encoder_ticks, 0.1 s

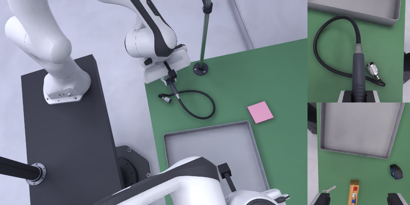R joints -8 -17 12 146 10 47 85, 497 -323 281, 7 7 -100, 100 2 7, 80. L joints -43 23 61 149 67 14 46, 467 182 93, 8 -58 -81, -99 -12 -1, 18. Camera 367 -294 1008, 1 40 -91, 96 -27 -11
1958,1851,2180,3709,2162,2588,3019,80,1563,2311,2746,3738,2816,2208,2570,18

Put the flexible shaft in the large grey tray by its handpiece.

1958,1851,2180,3709,2161,2587,3019,80,1471,2128,2843,3758,2876,2364,2618,0
